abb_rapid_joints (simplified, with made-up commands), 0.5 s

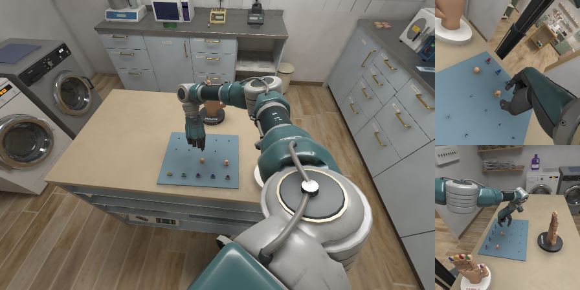R joints 68 52 -89 60 111 -98 -139, 471 -348 108, -3 1 -100, -82 57 3, 14, tips 14 26 124, 15 68 125, 6 43 73, -10 40 66, -21 40 59. Torso joints 884. Base. Camera 105 -60 717, 41 -44 -80, -73 -68 0
MoveAbsJ [67.8,51.6,-89.0,59.9,111.3,-98.4,-139.2], v10, fine, tool0;
g_MoveTo 14.3;
Set_thumb [14.4,26.1,123.8];
Set_index [15.1,67.7,125.3];
Set_middle [5.9,43.0,73.4];
Set_ring [-9.9,40.4,66.0];
Set_little [-21.2,39.5,59.1];
Set_torso [883.8];
Set_base [0.0,0.0,0.0];

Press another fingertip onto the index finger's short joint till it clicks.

MoveAbsJ [65.2,49.3,-90.7,64.1,106.2,-97.1,-144.6], v100, fine, tool0;
g_MoveTo 14.1;
Set_thumb [14.5,26.6,123.9];
Set_index [14.9,67.3,125.2];
Set_middle [5.8,43.2,73.7];
Set_ring [-10.0,40.2,65.3];
Set_little [-20.9,39.5,59.1];
Set_torso [884.7];
Set_base [0.0,-0.1,0.0];
